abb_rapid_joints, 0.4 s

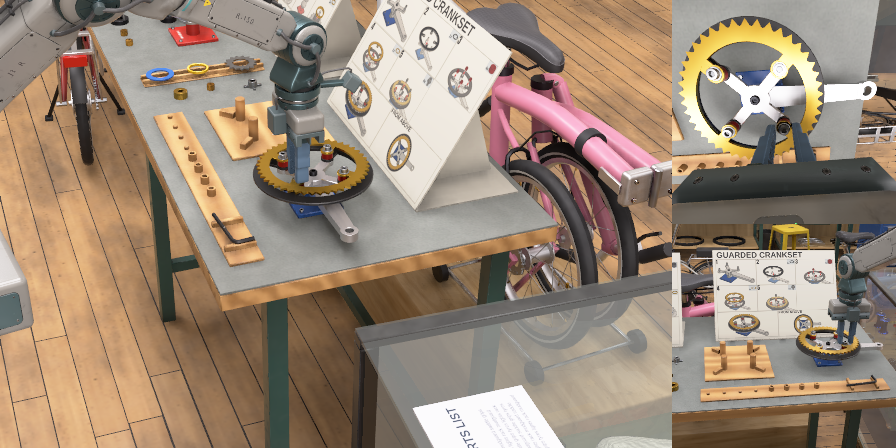R joints 33 42 35 89 -27 58 -163, 618 -96 92, 0 -1 -100, -11 -99 1, 22. Torso joints 520. Base. Camera -69 -1473 985, 40 74 -54, 88 -47 1
MoveAbsJ [32.6,41.9,34.9,88.7,-27.2,58.0,-163.5], vmax, fine, tool0;
g_MoveTo 21.8;
Set_torso [519.8];
Set_base [0.0,0.0,0.0];

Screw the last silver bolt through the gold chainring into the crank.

MoveAbsJ [33.0,42.2,35.6,88.4,-27.3,58.5,-166.3], vmax, fine, tool0;
